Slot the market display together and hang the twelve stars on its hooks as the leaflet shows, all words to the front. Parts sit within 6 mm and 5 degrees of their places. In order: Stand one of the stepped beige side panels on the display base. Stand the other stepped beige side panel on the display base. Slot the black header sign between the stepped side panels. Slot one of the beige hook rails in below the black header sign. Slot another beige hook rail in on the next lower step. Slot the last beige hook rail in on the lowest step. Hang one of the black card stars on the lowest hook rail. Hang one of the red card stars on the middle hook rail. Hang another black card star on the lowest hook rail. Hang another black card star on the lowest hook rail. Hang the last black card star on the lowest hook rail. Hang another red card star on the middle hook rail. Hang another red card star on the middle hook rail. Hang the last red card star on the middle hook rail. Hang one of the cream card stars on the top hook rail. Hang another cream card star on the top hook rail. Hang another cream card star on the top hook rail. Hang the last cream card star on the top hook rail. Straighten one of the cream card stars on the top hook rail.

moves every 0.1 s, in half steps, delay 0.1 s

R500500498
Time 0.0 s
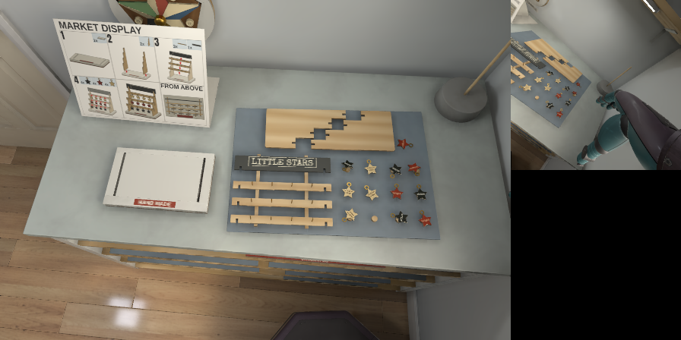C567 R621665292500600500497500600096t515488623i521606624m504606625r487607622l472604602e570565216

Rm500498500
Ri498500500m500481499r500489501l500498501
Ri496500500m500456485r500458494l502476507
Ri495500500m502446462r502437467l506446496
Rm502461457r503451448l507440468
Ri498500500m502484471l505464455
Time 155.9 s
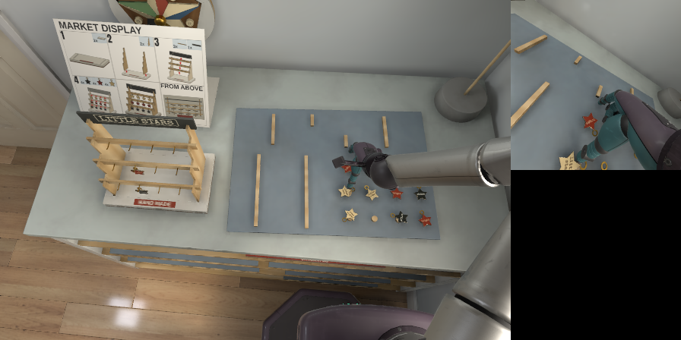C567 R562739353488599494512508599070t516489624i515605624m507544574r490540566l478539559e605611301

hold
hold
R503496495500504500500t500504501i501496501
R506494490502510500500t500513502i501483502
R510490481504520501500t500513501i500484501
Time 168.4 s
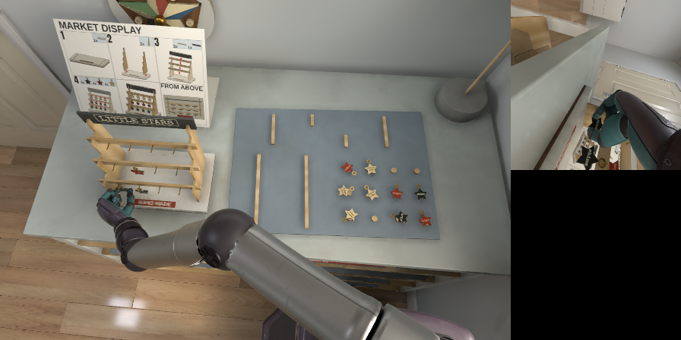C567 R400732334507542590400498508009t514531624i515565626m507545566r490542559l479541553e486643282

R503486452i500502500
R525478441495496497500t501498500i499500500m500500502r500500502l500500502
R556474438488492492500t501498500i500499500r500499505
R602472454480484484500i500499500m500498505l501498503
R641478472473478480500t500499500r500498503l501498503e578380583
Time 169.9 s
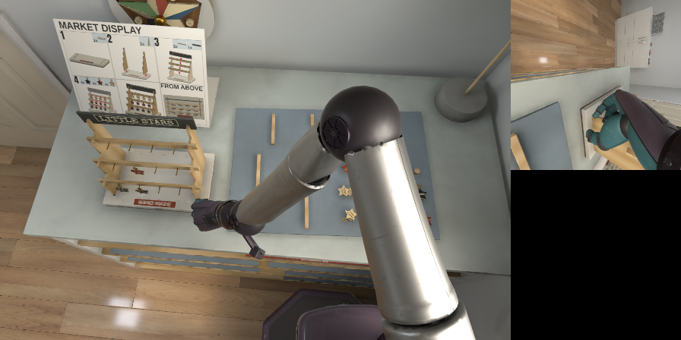C567 R469726320498580560410525464013t515527624i515567625m506543574r491540566l479539559e534598309

R676490497463472474500
R676492497461472474500
R675492495461474474500
R676492497461474474500
R678492496463472474500
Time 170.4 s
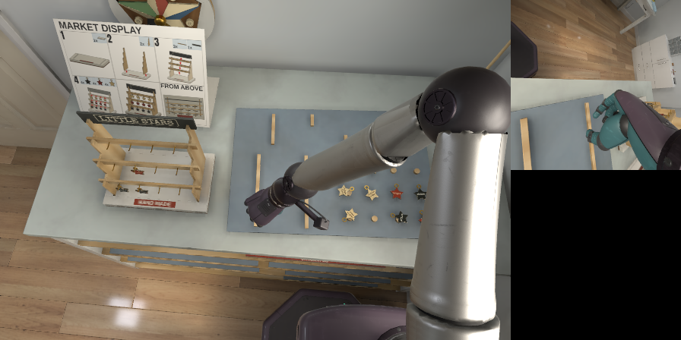C567 R504725319504592538425528441013t515527624i515567625m506543574r491540566l479539559e562592309

R678492496463472474500e562492484
R676492497463472474500
R674492497463472474500
R674494497463472474500
R675494495463472474500
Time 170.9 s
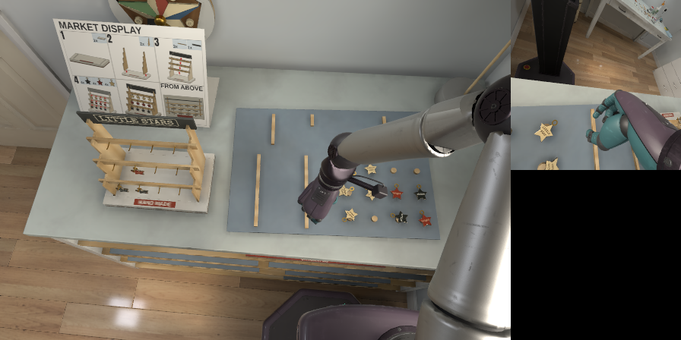C567 R539724318515597516443522421013t515527624i515567625m506543574r491540566l479539559e576590306

R675496495463472472500
R673496495463472472500
R671504496463472472500
R663516495464474476500
R631538497471480480500
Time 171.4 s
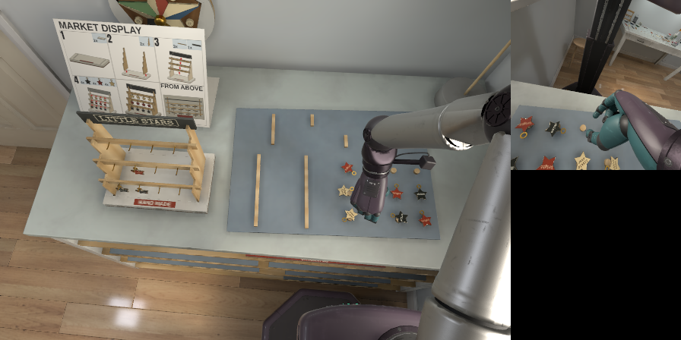C567 R575723317532595496463509408013t515527624i515567625m506543574r491540566l479539559e581596307

R591556495480486486500
R549558497490492490500
R522548497
R508532498
R502518498
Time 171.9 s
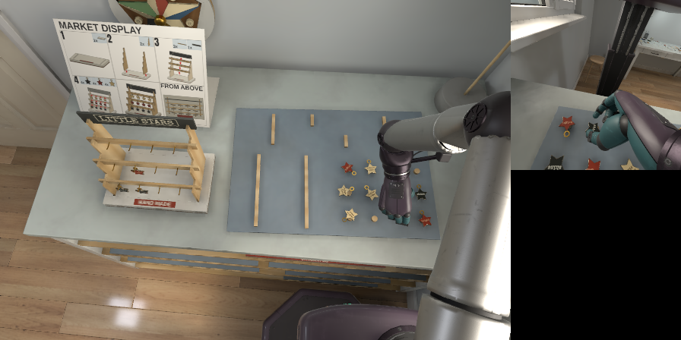C567 R593732316541590487472499404013t515527624i515567625m506543574r491540566l479539559e582609312

hold
hold
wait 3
R500502498
hold
hold
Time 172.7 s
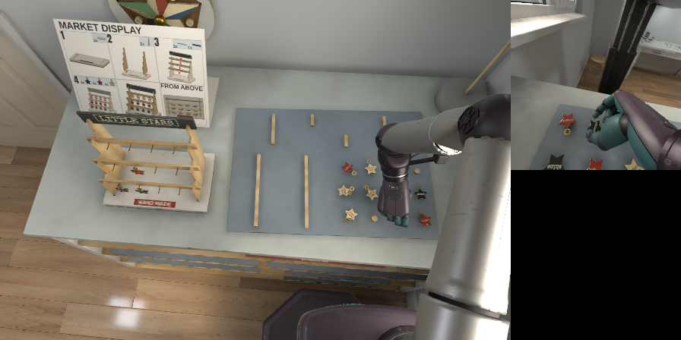C567 R593735316542590487473499404013t515527624i515567625m506543574r491540566l479539559e582612312

hold
hold
R497510497t500498500i500502500
R497522497
R497524497t500498500
R500518498
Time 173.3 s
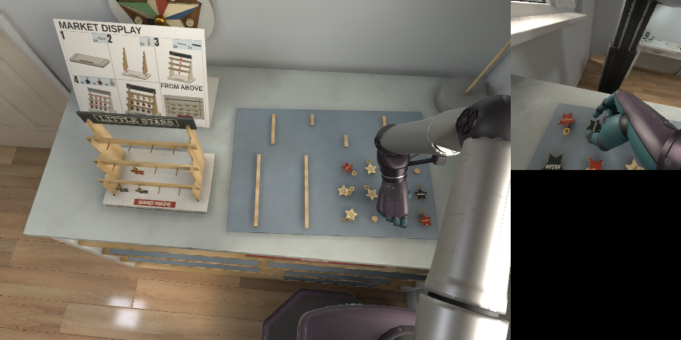C567 R593737316542590487472499404016t515525624i515568626m506543574r491540566l479539559e582613313

hold
hold
hold
hold
Rt500505500i500495500
hold
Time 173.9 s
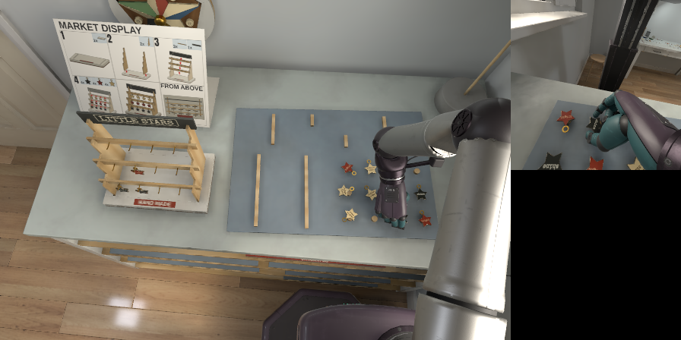C567 R593739316542590487473499404016t515525624i515569626m506544574r491540566l479539559e582615313

Rt500505500i500494500
Rt500504500i500494500
Rt500504500i500494500
Rt501503499i501496498
Rt501505498i501494497m500500497r500500497l500501498
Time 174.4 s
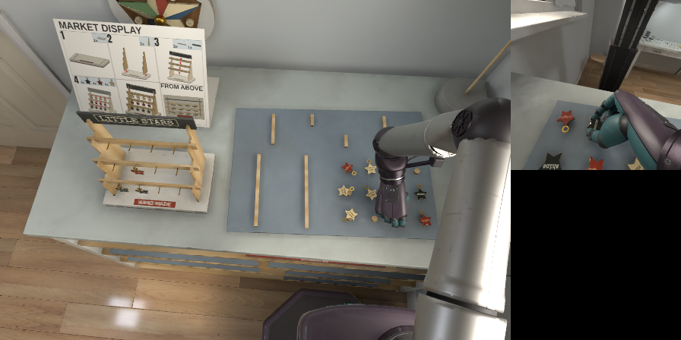C567 R593739316542590487472499404009t515529625i515562626m506543574r491540566l479539559e582615313

Ri501495498l501500497
R500498498t501508498i501493499m500500497r500500497l501500497
R500494498t500508499m500500497r500500497l500500498
R500482498
R497466497t500507499m500500497r499501498l500501498
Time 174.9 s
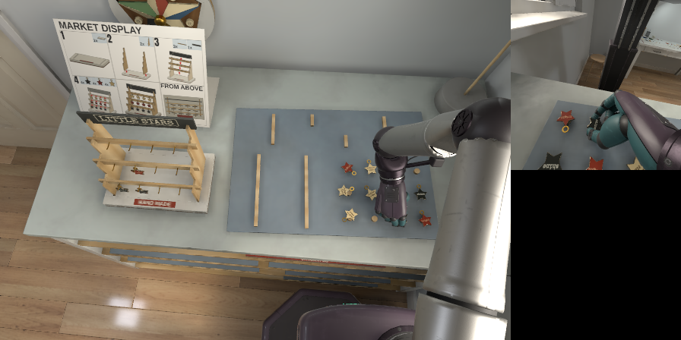C567 R593739316542590487473499404008t515530624i516562626m506544570r491540561l479539556e582615313

R483450496505504503500
R456442496512510508500e494430481
R417446496522516514500m500500498r500501499
R378462497529524520500
R352476497535528527500
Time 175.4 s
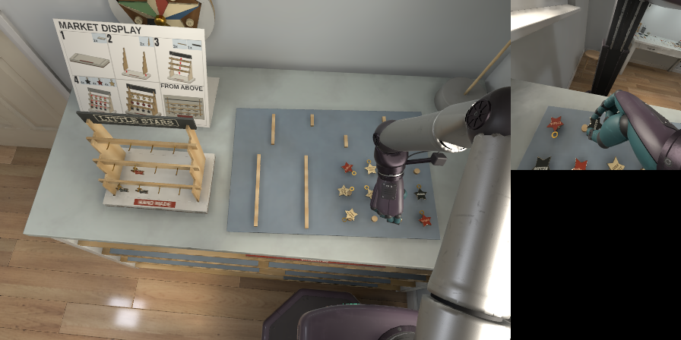C567 R584729316537592492467505406008t515530625i516562626m506544567r490541559l479540554e581605311

R339488496539532528500
R335492495542532529500
R332494493542534529500
R332494493542534531500
R332496493540534532500
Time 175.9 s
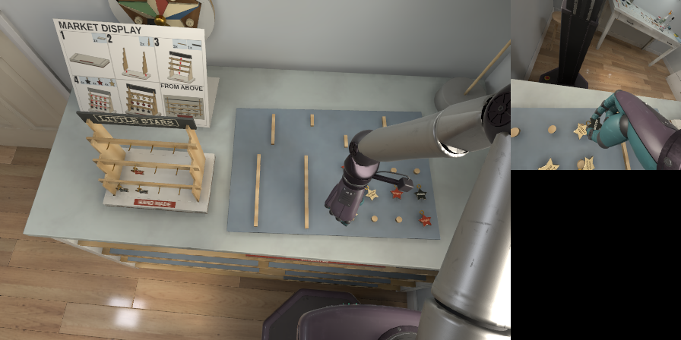C567 R551727316519597512445521419008t515530625i516562626m506544566r490541559l479540554e580593306

R333496495542532531500
R331498496542532531500
R330498494542532531500
R330498494542532531500
R330498494542532531500e402530531
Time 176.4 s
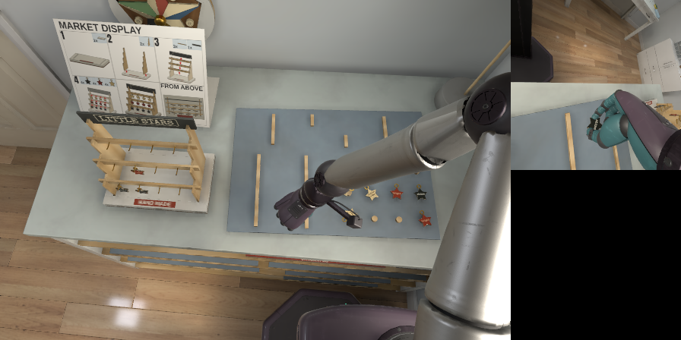C567 R516727316505593537424527441008t515530625i516562626m506544566r490541559l479540554e574592307

R330498494542532531500e384540531
R330500492542532529500e371554528
R330500494542534529500e361566522
R330502494544532529500e353580513
R330502494544532529500e346590500
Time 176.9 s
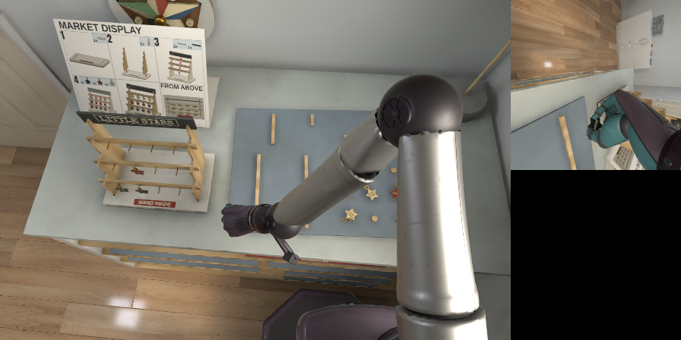C567 R481726316498579561408523468008t515530625i516562626m506544566r490541559l479540554e550600312

R328502492544532529500t502507498e343600487
R328502492544532531500e344606472
R329502496544534531500e347612457
R330506502544534529500e353616441
R352510516539530526500
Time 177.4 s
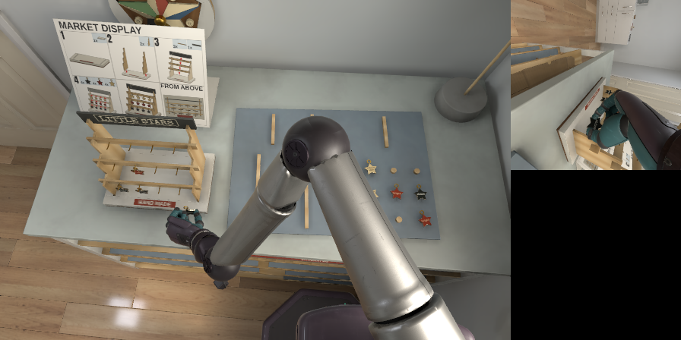C567 R445726317501558582400508495008t516530624i516562626m506544566r490541559l479540554e519618309

R389518534529522520500
R432518544520514514500
R468516546
R490512535
R499506521
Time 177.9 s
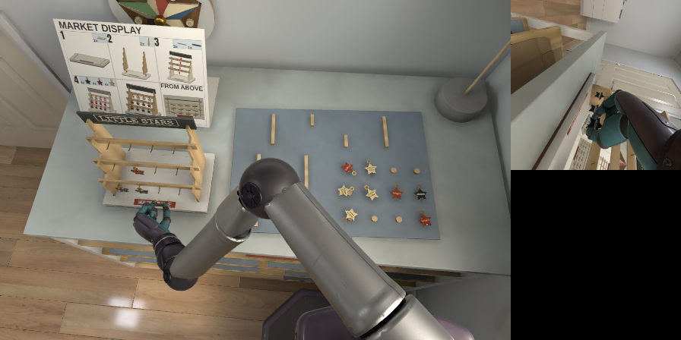C567 R427728324507544589400497509008t516530624i516562626m506544566r490541559l479540554e502634300

R500502510
hold
R502500502
hold
hold
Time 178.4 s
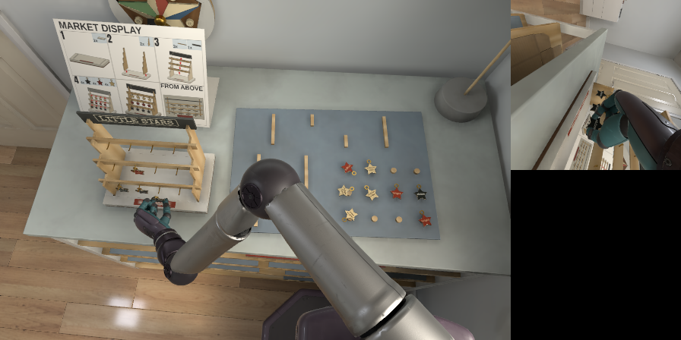C567 R427729326506544590400496509008t516530624i516562626m506544566r490541559l479540554e503635300

hold
hold
Rt500507499
hold
R503496497
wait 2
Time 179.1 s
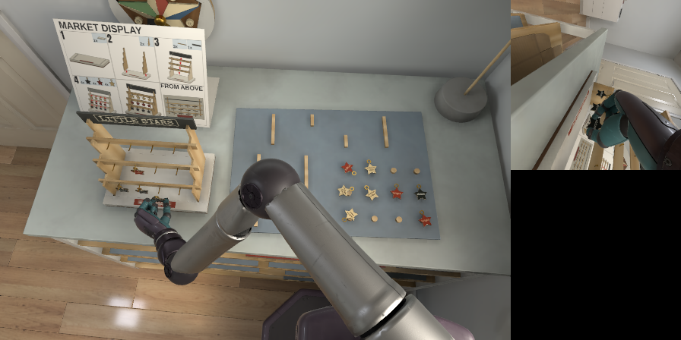C567 R427729326506544590400497508008t515530625i516562626m506544566r490541559l479540554e503635300

hold
R503500505
R505500513
R506502519
R505504521
R504504519
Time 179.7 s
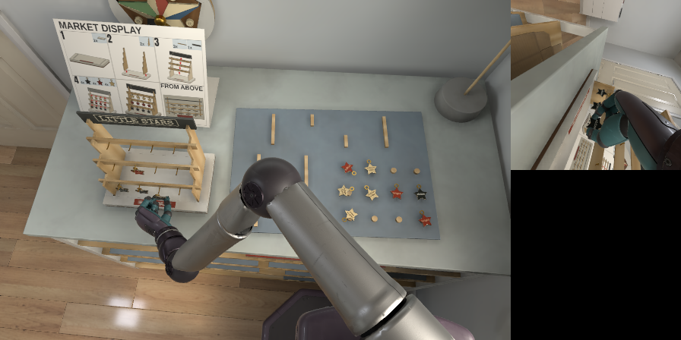C567 R427729328506544590400497509008t515530625i516562626m506544566r490541559l479540554e503635301

R504504518
R503502512
R504502507
hold
hold
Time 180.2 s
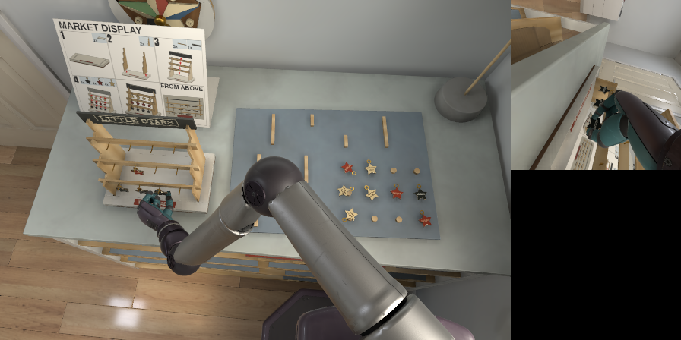C567 R428731332506544590400497509008t515530625i516562626m506544566r490541559l479540554e504636301

hold
R500500498502500500500
R500502500
hold
R502502500
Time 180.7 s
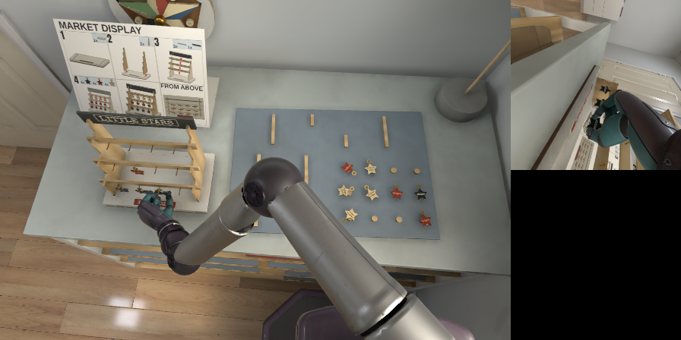C567 R428731332506543590400497509008t515530625i516562626m506544566r490541559l479540554e504636301

Re500508500
Rt500506498i500495498m500500501
hold
Rr500500501
R502498498i501494499m500500501l500500501
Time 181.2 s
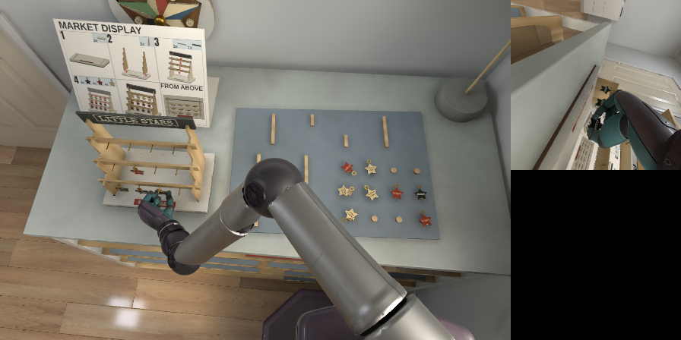C567 R428731332506543590400497509008t514530624i515562625m506544567r490541559l479540554e504637301

hold
Rt501503499i501497499
R502502498t500499500i500500499m500500499r500500499l500500499
R501502496t500498500i500502500
R502502489t500496500i499504500
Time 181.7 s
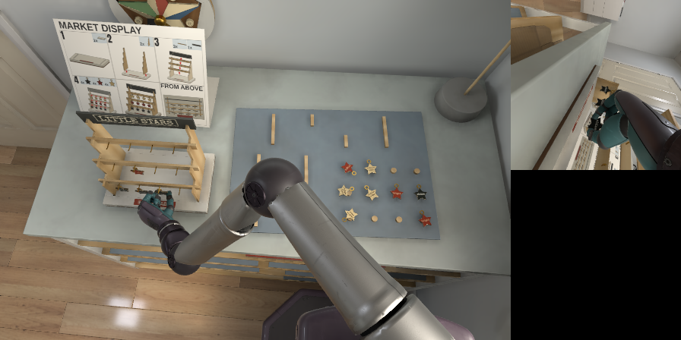C567 R428732332506543590400497509010t514529624i515563625m507544567r490541560l478540554e504637301

R499496478
R499490459t500498500m500500502r500500501l501500501
R513482448498500498500t501500500i500501500r500500502l500500502e498484498
R540474442490500500500i500501500m500500502l500500503e520470516
R582472455480498501500m500500502r500500502l500500503
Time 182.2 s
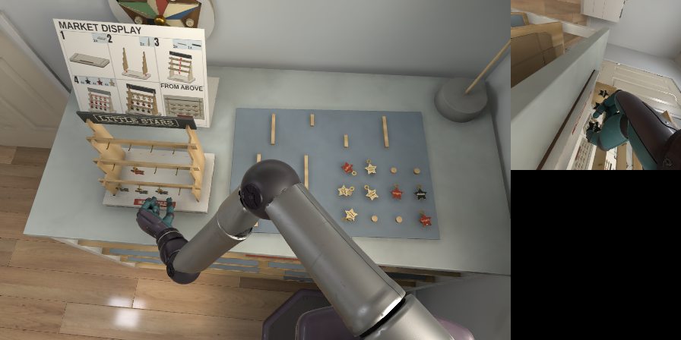C567 R428730326506544590400497508015t514526624i515567625m507544568r490541561l478540555e503636301

R626476475469498501500m500500502r500500502e595436558
R655478495463498500500m500500502r500500502l500500502e626426566
R672484506457498502500m500500502r500500502e652424564
R677486511457498502500m500500502r500500502e668424554
R679490510455498500500m500500502l501499501e679426539
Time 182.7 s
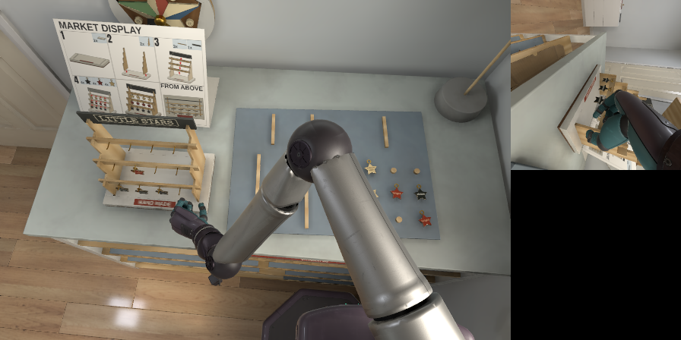C567 R454727322504563577400498507015t515526624i515568626m507543571r490541564l478540559e522624311

R679490510455498500500m499500502r500499501e690428522
R679490512455496500500m499500502r500499501e695430502
R679490512455496502500e706436484
R681490512455496500500e709446462
R681492512455498500500
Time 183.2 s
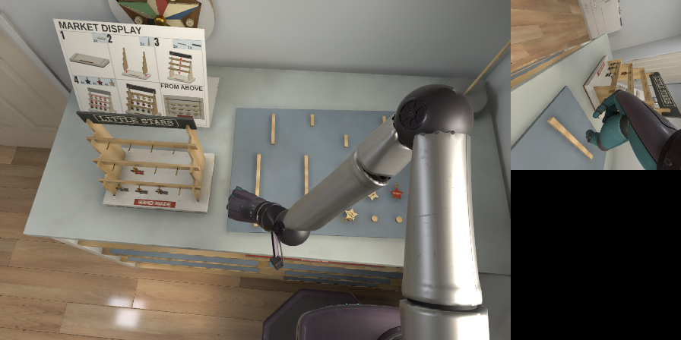C567 R490726324502584555400499505014t515526624i515568626m506543574r490540566l479539560e559610316

R679492512455498500500
R680492514455498500500
R682492516455496502500
R682492516455496500500
R684494515455496502500e641530390
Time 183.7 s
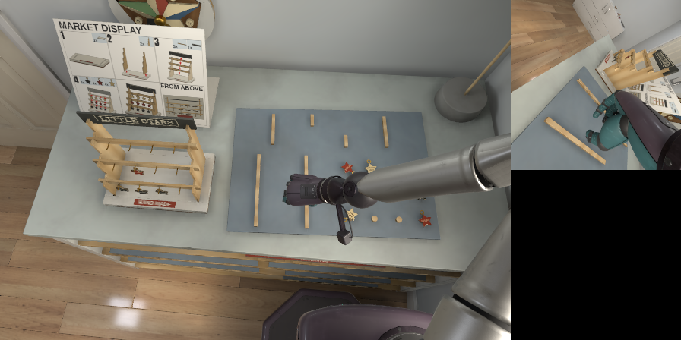C567 R525725326501596527400500503014t515526624i515568626m506543574r490540566l479539560e601605301

R682494514455498500500e602526407
R678494515455498502500e572524428
R676492515455496502500
R676494517455496502500
R678494517455496500500
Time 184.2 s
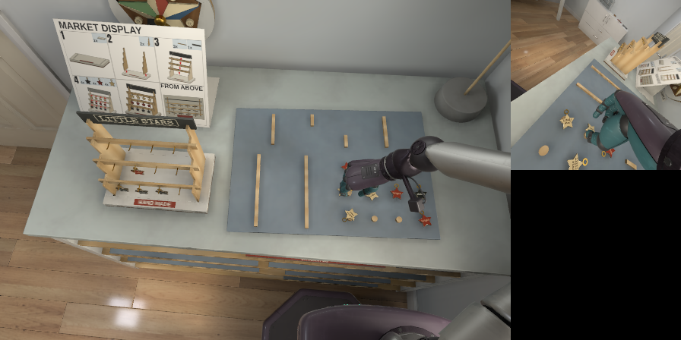C567 R561724329500600496400500500014t515526624i515568626m506543574r490540566l479539560e623610283

R678494515455498500500
R676500515455496500500
R673508514455496500500
R651528513461496501500
R612548507471498498500
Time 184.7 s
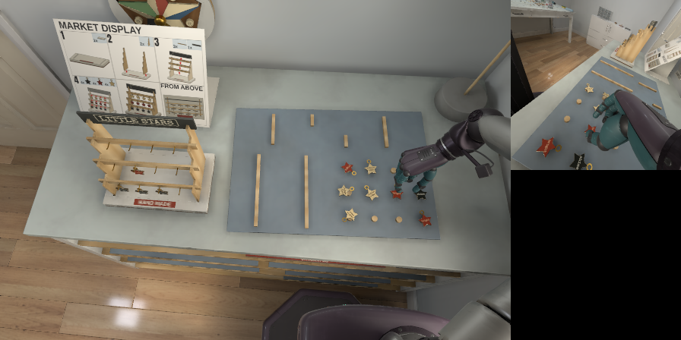C567 R597724331499594466400498498014t515526624i515568626m506543574r490540566l479539560e625619284

R566560503481498498500
R531556499
R512540499
R504524499
R502512500
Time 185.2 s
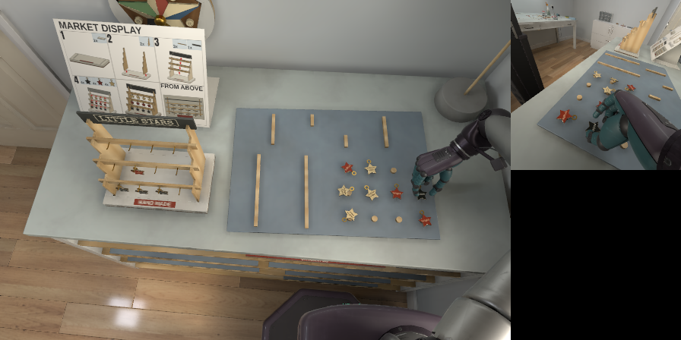C567 R608734332500590456400498498014t515526624i515568626m506543574r490540566l479539560e621635290

R498506498
hold
hold
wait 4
R496498499
hold
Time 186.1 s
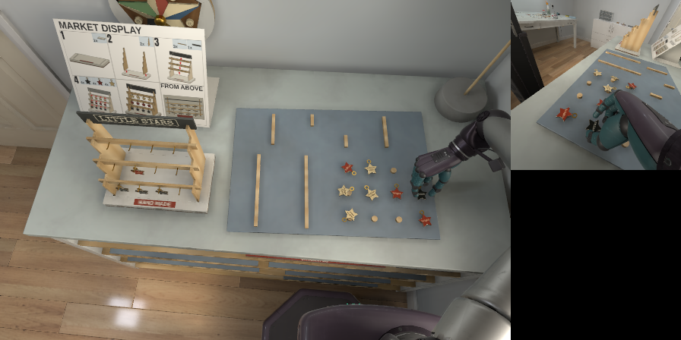C567 R608735332500590456400499498014t515526624i515568626m506543574r490540566l479539560e620637291

hold
hold
hold
R497512497t500498500i500501500
R495522495502502500500
R495526495i500501500
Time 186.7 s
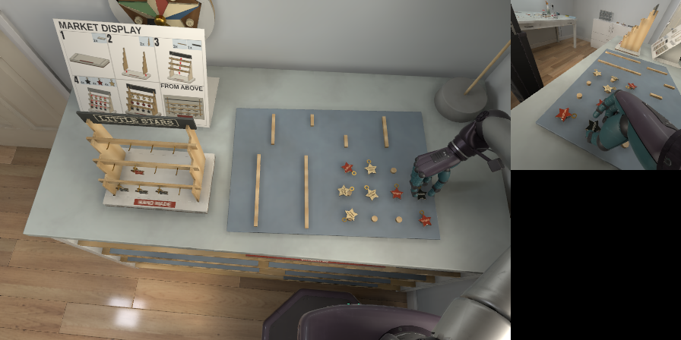C567 R608736332500590456400499498016t515525624i515568626m506543574r490540566l479539560e620637291

R497518497
hold
R498502498500500500500
R498500498
hold
hold
